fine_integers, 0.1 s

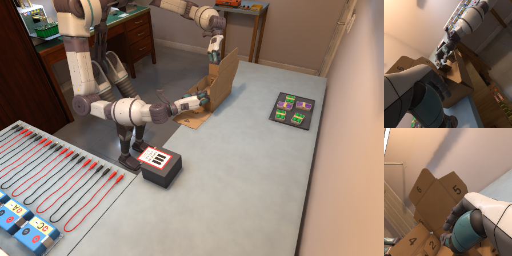R 687 -90 922, 7 99 -13, 97 -4 25, 8, tips 26 46 152, 30 75 154, 6 75 154. L 658 189 947, 39 -9 -92, -10 98 -14, 45, tips 21 -25 153, 30 -91 155, 6 -90 154. Base. Camera 1125 -1014 1582, -36 66 -66, 88 47 -1
68720,-8998,92187,-12261,-14683,-13702,846,2597,4614,15211,2956,7476,15450,645,7524,15417,65767,18917,94732,-1751,27356,-1693,4526,2123,-2497,15337,2969,-9079,15482,602,-9049,15426,0,0,0

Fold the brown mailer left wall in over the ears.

68344,-8833,91414,-12403,-14322,-13607,1379,2150,4070,15301,2953,7485,15449,615,7416,15420,66686,17723,95302,-955,26633,-411,4523,2132,-2503,15337,3009,-9153,15480,602,-9138,15381,-1,1,-3
